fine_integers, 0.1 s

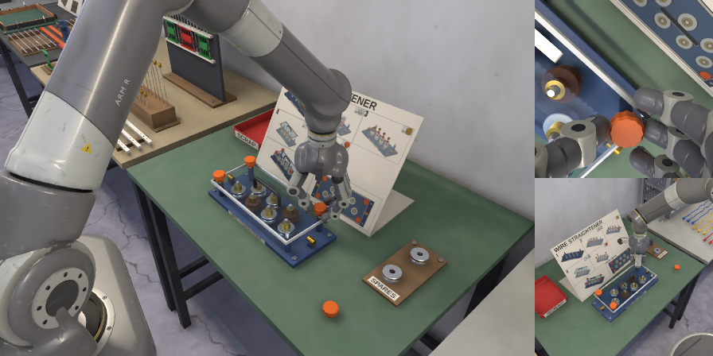R 599 177 93, 0 0 -100, 78 -63 1, 26, tips 0 -23 176, 30 17 176, 0 26 178, -30 17 176. Base. Camera 161 -420 725, 37 71 -60, 88 -48 -4
59945,17689,9282,28297,13533,32,2637,0,-2349,17551,3034,1711,17605,0,2618,17841,-3034,1687,17610,0,0,0

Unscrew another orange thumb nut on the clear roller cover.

60084,17731,9269,24070,20240,-19,1150,0,-1258,17135,3034,1678,17593,0,1554,17555,-3034,1765,17604,10,2,-1
